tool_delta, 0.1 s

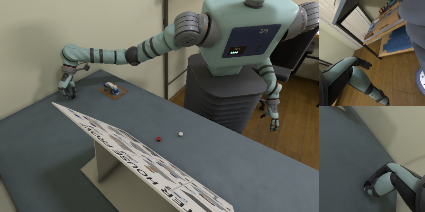R -453 473 597, 0 100 0, -48 0 -88, 4, tips 13 27 104, 14 50 105, 6 37 57. L 601 715 595, 0 100 1, -12 -1 99, 81, tips 13 10 103, 18 -89 104, 3 -90 105. Base. Camera 1286, -3 68 73, 100 4 0

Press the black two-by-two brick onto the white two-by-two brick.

R500500499500500500496t501512496i502488496m500500499 L500500500 B500500500
